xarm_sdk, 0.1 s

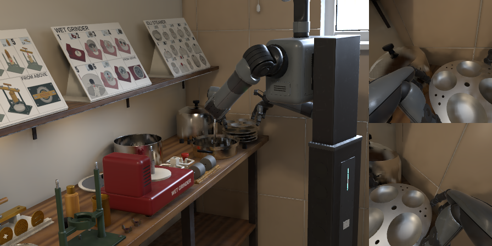R 519 -286 892, 19 28 -94, 76 -65 -4, 43, tips 14 3 123, 27 90 125, 6 35 77, -13 40 67. L 613 -131 891, -15 -29 -94, -93 37 4, 43, tips 13 -3 123, 27 -89 125, 6 -35 77, -13 -40 67. Base. Camera -1095 1672 1473, 72 -65 -22, -68 -74 -4
right.set_servo_cartesian([519.5, -285.7, 891.9, -177.6, -19.4, 48.8])
right.set_gripper_position(376)
right.move_thumb(13.9, 3.4, 123.2)
right.move_index(27.5, 89.8, 124.9)
right.move_middle(5.6, 35.1, 76.5)
right.move_ring(-13.1, 40.4, 66.7)
left.set_servo_cartesian([613.0, -131.4, 890.8, 177.8, -19.1, -111.0])
left.set_gripper_position(377)
left.move_thumb(13.3, -2.9, 123.1)
left.move_index(27.4, -89.1, 124.9)
left.move_middle(5.6, -34.9, 76.6)
left.move_ring(-13.1, -40.2, 67.2)
base.move(0.0, 0.0, 0.0)

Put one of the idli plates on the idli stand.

right.set_servo_cartesian([513.5, -261.0, 918.8, -177.6, -19.6, 49.1])
right.set_gripper_position(372)
right.move_thumb(16.4, 3.8, 123.8)
right.move_index(27.3, 88.9, 125.1)
right.move_middle(5.6, 34.7, 76.1)
right.move_ring(-13.2, 40.4, 66.8)
left.set_servo_cartesian([604.4, -112.4, 918.6, 177.8, -19.3, -111.1])
left.set_gripper_position(372)
left.move_thumb(17.0, -3.8, 123.8)
left.move_index(27.5, -88.4, 124.8)
left.move_middle(5.6, -34.9, 76.7)
left.move_ring(-13.1, -40.6, 66.7)
